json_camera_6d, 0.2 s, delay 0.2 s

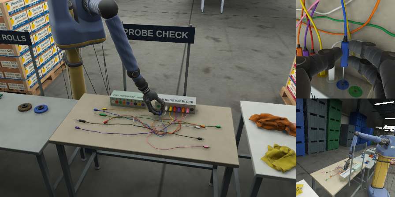R 84 92 1851, 53 78 35, -82 37 43, 7, tips 0 -17 175, 15 13 177, -15 13 177. Base. Camera 1123, 0 -84 -54
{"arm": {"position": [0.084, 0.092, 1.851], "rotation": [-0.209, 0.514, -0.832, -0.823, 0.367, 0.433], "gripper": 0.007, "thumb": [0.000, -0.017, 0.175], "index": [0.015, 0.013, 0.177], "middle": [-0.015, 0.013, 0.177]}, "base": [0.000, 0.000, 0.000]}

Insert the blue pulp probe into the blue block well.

{"arm": {"position": [0.087, 0.086, 1.861], "rotation": [-0.212, 0.517, -0.829, -0.823, 0.364, 0.437], "gripper": 0.000, "thumb": [0.000, 0.013, 0.160], "index": [0.015, -0.011, 0.165], "middle": [-0.015, -0.011, 0.166]}, "base": [0.000, 0.000, 0.000]}
